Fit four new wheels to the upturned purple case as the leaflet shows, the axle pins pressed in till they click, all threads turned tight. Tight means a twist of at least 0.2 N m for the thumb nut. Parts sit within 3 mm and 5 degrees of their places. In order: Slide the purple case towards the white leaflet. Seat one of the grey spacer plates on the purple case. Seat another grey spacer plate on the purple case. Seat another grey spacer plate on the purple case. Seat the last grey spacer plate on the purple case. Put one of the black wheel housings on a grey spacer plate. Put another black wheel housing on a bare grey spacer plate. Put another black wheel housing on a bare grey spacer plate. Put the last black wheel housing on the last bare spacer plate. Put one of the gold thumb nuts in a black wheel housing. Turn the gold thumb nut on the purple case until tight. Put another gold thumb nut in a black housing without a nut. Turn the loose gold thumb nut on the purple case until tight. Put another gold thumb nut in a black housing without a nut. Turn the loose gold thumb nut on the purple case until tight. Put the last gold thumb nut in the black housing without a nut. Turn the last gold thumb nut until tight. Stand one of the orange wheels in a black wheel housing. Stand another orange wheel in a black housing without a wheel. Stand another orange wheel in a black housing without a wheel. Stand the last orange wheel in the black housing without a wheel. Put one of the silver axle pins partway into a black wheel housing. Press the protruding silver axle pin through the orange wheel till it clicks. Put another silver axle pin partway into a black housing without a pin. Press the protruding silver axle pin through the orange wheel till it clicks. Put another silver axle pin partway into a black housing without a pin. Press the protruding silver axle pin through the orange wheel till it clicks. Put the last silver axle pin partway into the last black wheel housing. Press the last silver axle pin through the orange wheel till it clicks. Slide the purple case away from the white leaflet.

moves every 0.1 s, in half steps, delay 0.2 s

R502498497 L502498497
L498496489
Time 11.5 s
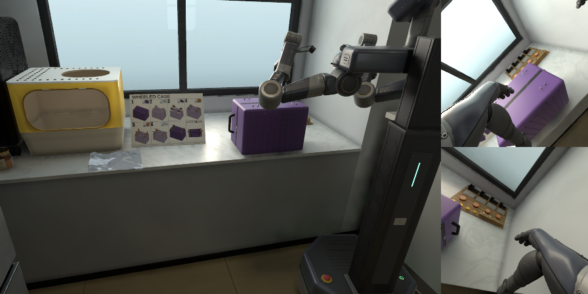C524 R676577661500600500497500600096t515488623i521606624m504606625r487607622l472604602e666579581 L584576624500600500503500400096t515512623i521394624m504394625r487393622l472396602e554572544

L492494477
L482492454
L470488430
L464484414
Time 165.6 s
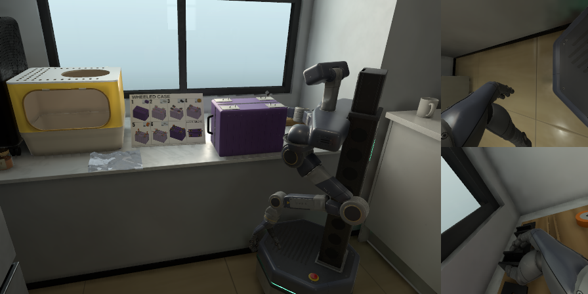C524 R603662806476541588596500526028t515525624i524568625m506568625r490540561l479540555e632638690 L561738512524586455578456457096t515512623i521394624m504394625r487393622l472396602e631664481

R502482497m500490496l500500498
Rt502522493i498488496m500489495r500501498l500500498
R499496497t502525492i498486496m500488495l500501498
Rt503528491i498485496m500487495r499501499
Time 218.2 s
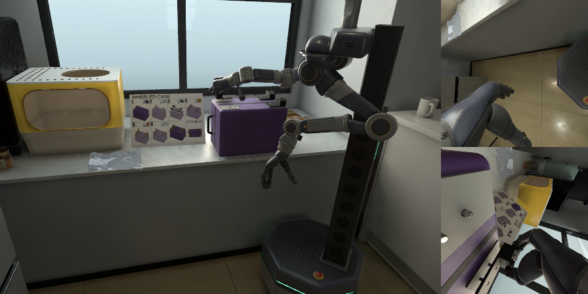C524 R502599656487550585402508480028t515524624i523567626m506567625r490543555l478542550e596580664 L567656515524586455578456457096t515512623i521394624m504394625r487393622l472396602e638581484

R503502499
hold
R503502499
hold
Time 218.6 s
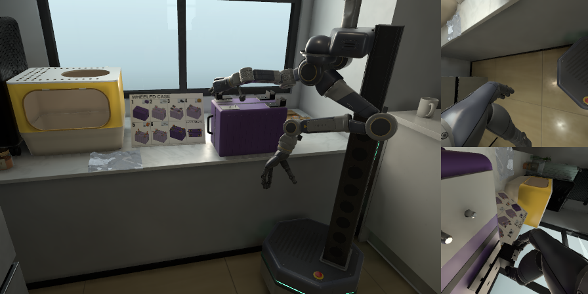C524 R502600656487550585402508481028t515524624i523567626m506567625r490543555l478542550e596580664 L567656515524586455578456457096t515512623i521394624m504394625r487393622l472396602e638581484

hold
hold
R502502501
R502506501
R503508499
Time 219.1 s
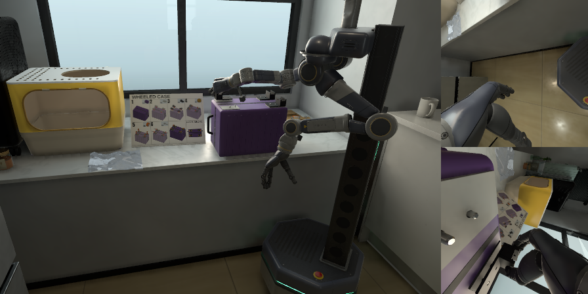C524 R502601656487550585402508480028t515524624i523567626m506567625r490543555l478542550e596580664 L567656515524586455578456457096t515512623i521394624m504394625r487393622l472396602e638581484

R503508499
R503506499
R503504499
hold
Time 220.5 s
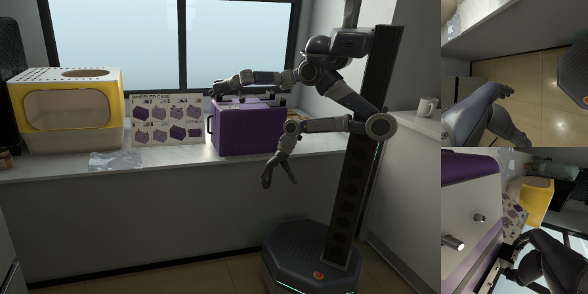C524 R502602656487550585402508481043t515517624i523575626m507574625r490542557l478541551e596581663 L567656515524586455578456457096t515512623i521394624m504394625r487393622l472396602e638581484

R513456501r500499505l501499504
R522460529e514486527
R533468561r500501503l500501503e535490544
R543476585r500500502l500500502e554498550
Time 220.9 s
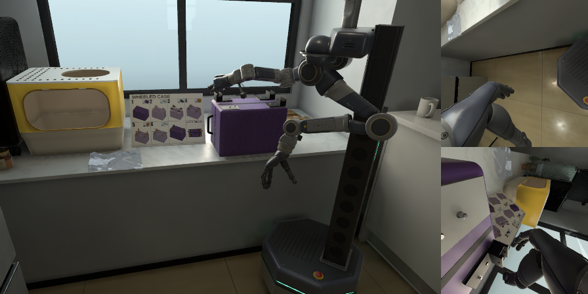C524 R504594655487550585402508480054t515512624i524582626m507581625r490540563l479539557e596578666 L567656515524586455578456457096t515512623i521394624m504394625r487393622l472396602e638581484

R546478599500502500500e566502550
R548480605e570502546
R549480603e572500543
R547480602502502501500e571498537
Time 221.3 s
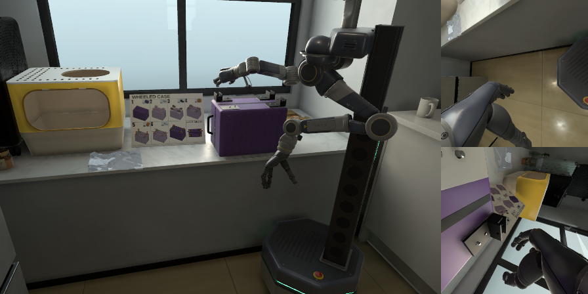C524 R513588675488550586402508481055t515512624i524582626m507581625r490540566l478539560e610578677 L567656515524586455578456457096t515512623i521394624m504394625r487393622l472396602e638581484

R547480602e570496532
R549480606e570496527
R550480608e567492523
R551480611500502500500e564488521
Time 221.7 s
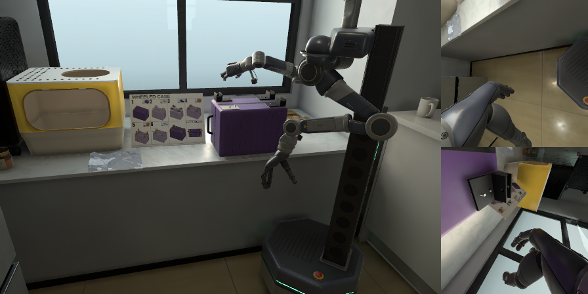C524 R523584697488550586402508482055t515512624i524582626m507581625r490540566l479539560e626577684 L567656515524586455578456457096t515512623i521394624m504394625r487393622l472396602e638581484

R551480611e559484518
R551480611e556482515
R551476611e548480512
R552478609502502501500e542478511
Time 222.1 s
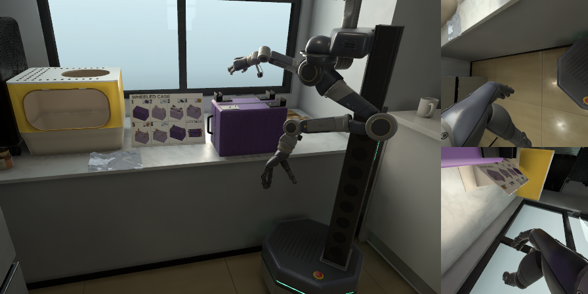C524 R534581722489550586402508483055t515512624i524582626m507581625r490540566l479539560e639574688 L568656515524586455578456457096t515512623i521394624m504394625r487393622l472396602e638581484

R550478608
R549480606
R549480603
R548478600
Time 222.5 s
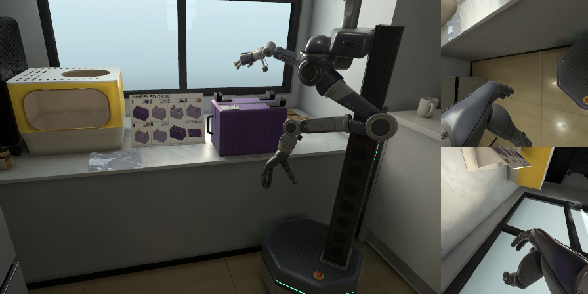C524 R544576746490549586402508484055t515512624i524582626m507581625r490540566l479539560e647569690 L568656515524586455578456457096t515512623i521394624m504394625r487393622l472396602e638582484

R548480600500502500500
R545480601
R544480598e483466509
R543480593502500501500e474466508
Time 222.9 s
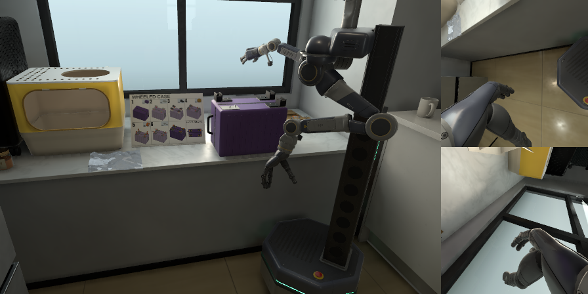C524 R555572769490550586401507485055t515512624i524582626m507581625r490540566l479539560e647563692 L568656515524586455578456457096t515512623i521394624m504394625r487393622l472396602e638582484

R540482582
R529488557
R517492531
R507494511
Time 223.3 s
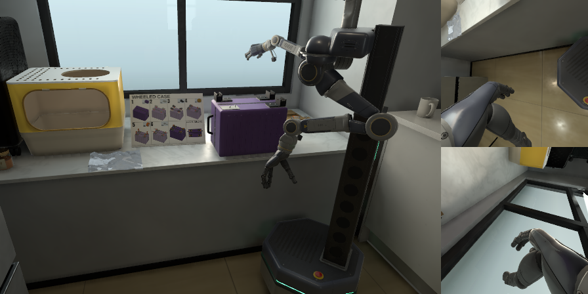C524 R563569789490550586401507485055t515512624i524582626m507581625r490540566l479539560e641556693 L568656515524586455578456457096t515512623i521394624m504394625r487393622l472396602e638582484

hold
hold
R501498498500502500500
hold
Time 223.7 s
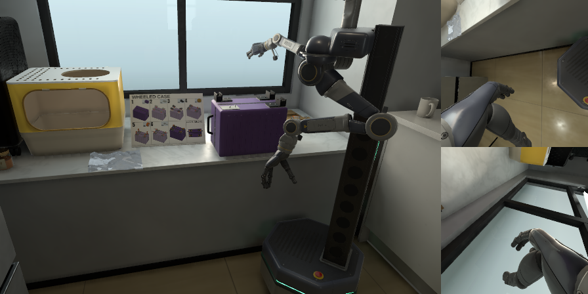C524 R565568792490549586401507485055t515512624i524582626m507581625r490540566l479539560e639555693 L568656515524586455578456457096t515512623i521394624m504394625r487393622l472396602e638581484

hold
R500498496
hold
B503503500
B511512500
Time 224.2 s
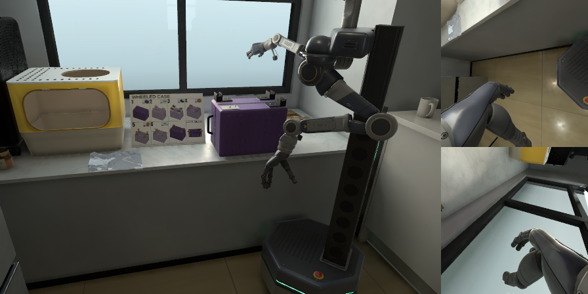C524 R565568792491549586401507485055t515512624i524582626m507581625r490540566l479539560e639555693 L568656515524586455578456457096t515512623i521394624m504394625r487393622l472396602e638582484

B521522500
B525526500
B522522501
B511512501
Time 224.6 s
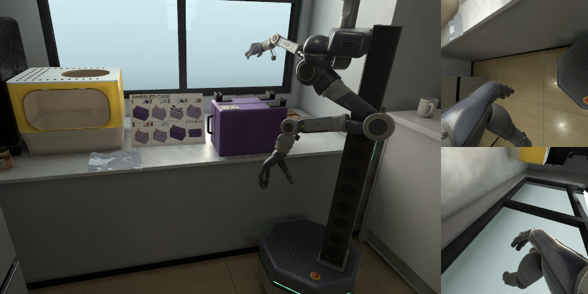C524 R558568790490549586401506485055t515512624i524582626m507581625r490540566l479539560e629555690 L560656513523586455579456457096t515512623i521394624m504394625r487393622l472396602e627582482

hold
hold
hold
hold
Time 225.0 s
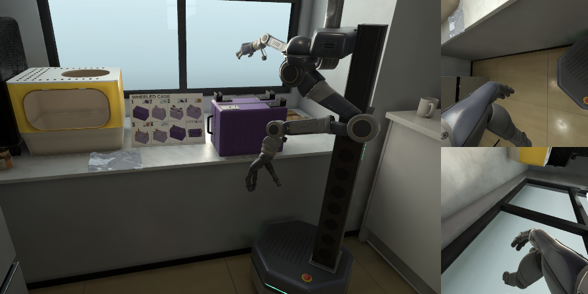C524 R549568787491549587401507485055t515512624i524582626m507581625r490540566l479539560e626555689 L553656511524586455578456457096t515512623i521394624m504394625r487393622l472396602e624581480

hold
hold
hold
hold
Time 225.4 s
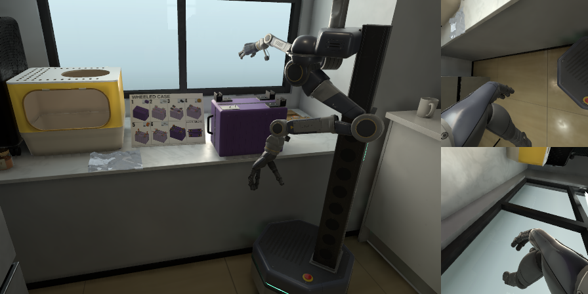C524 R549568788491549586401507485055t515512624i524582626m507581625r490540566l479539560e625555689 L553656511524586455578455457096t515512623i521394624m504394625r487393622l472396602e624582481

hold
hold
R498500496 L499504497
R498506496e498510499 L499510497e500512500
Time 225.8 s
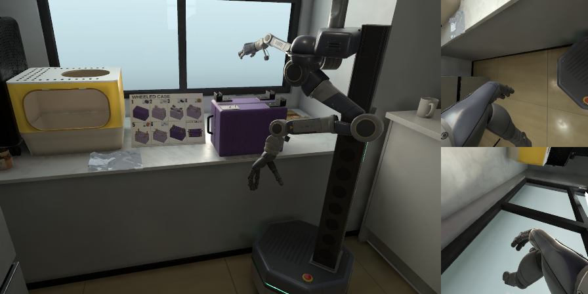C524 R550568788491550586401507485055t515512624i524582626m507581625r490540566l479539560e625555689 L554656512524586455578456457096t515512623i521394624m504394625r487393622l472396602e624581481

R500516496e500518500 L501518498e500522500
R502522497e500526500 L501524498e500528500
R503528499e498532499 L501532498e498532499
R501538498e498538499 L501540498e498540499
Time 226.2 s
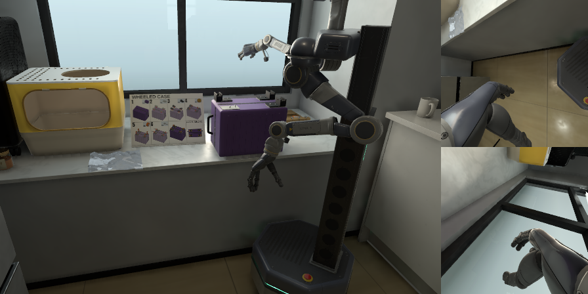C524 R550571788491550586401507485055t515512624i524582626m507581625r490540566l479539560e625559689 L553659511524586455578456457096t515512623i521394624m504394625r487393622l472396602e624585481

R499544497e500544500 L501546498e499546502
R500546496e500550500 L499550497e499548502
R502550497e500552500 L499554497e499548502
R502548497e500548500 L501550498e499546502
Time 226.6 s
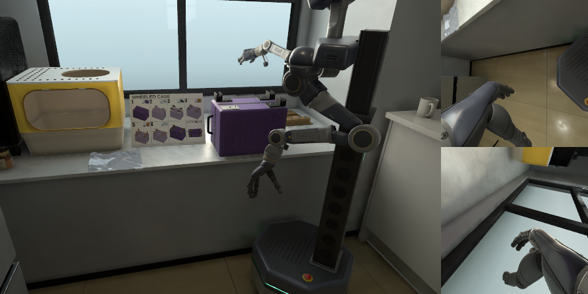C524 R550580788491549586401507485055t515512624i524582626m507581625r490540566l479539560e625569689 L554668511524586455578456457096t515512623i521394624m504394625r487393622l472396602e624595481

R501540498e498542499 L501544498e500544500
R501540498e498542499 L501544498e500544500
R500540496e498544499 L501544498e500544500
R500538496e500542500 L501540498e500542500
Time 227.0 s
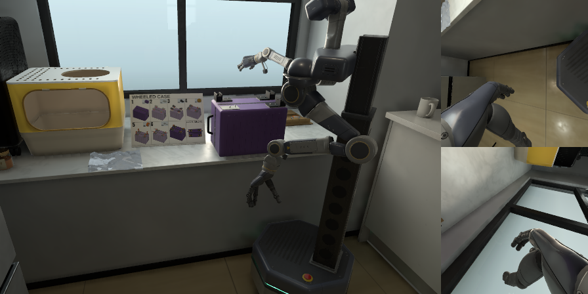C524 R550591788491549586401507485055t515512624i524582626m507581625r490540566l479539560e625579689 L553679511524586455578456457096t515512623i521394624m504394625r487393622l472396602e624604481

R501538498e500540500 L499540497e500542500
R501536498e498540499 L499540497e498542499
R499538497e498542499 L500542500e497542501
R500538496e500540500 L500542500e499542502
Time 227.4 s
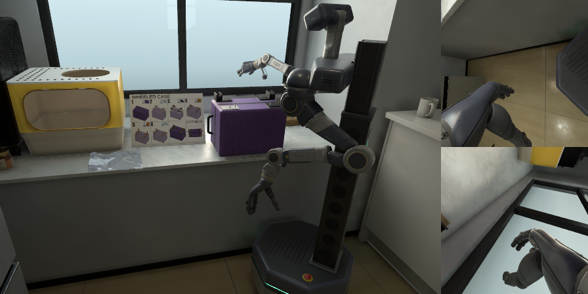C524 R550601788491549586401507485055t515512624i524582626m507581625r490540566l479539560e625588689 L553689511524586455578456457096t515512623i521394624m504394625r487393622l472396602e624614481

R501538498e500540500 L501540498e500540500
R501536498e500540500 L501538498e500540500
R499534497e500538500 L501538498e500540500
R500538496e500540500 L501542498e500542500
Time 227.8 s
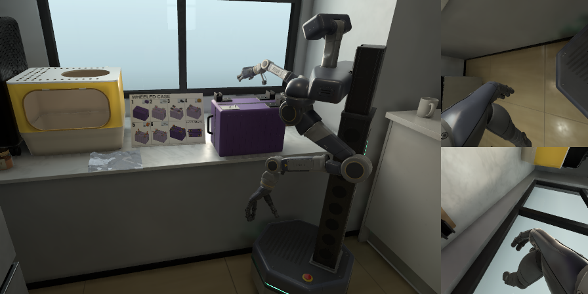C524 R550609788491549586401507485055t515512624i524582626m507581625r490540566l479539560e625597689 L553697511524586455578456457096t515512623i521394624m504394625r487393622l472396602e624623481

R502538497e500542500 L501542498e500542500
R501540498e498542499 L501542498e500542500
R501538498e498540499 L499540497e500542500
R499538497e500542500 L499540497e500542500
